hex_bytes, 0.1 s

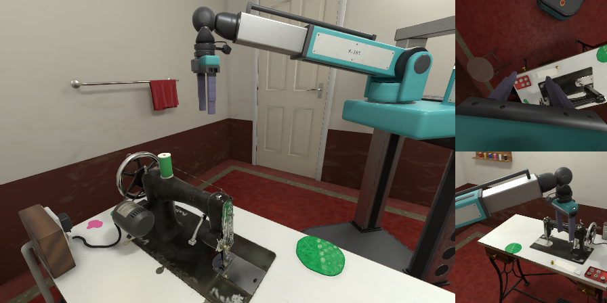R -76 104 725, -3 100 -1, 44 1 -90, 78. Camera 1168, -1 34 94, 100 3 0

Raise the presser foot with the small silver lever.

7A691781F8087F779E710
